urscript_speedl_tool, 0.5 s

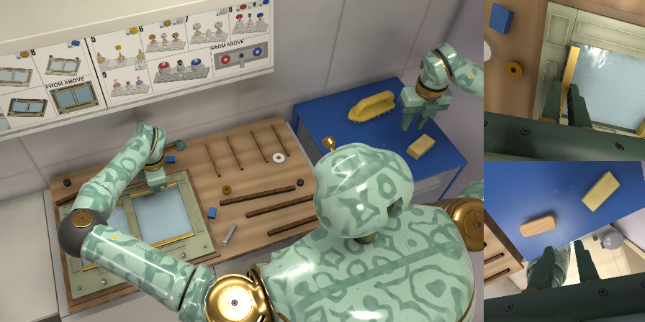R 452 878 764, 0 100 0, 99 0 11, 28. L -226 1034 671, -6 100 4, 35 6 -93, 11. Base. Camera 1938, 1 81 59, 100 -1 0

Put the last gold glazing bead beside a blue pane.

speedl(in_tool([0.000, 0.000, 0.000, 0.00, 0.00, 0.00]), a=5) # right
rq_move(189) # right
speedl(in_tool([0.004, 0.003, 0.016, 0.04, 0.01, 0.00]), a=5) # left
rq_move(255) # left
set_base([0.000, 0.000, 0.000])
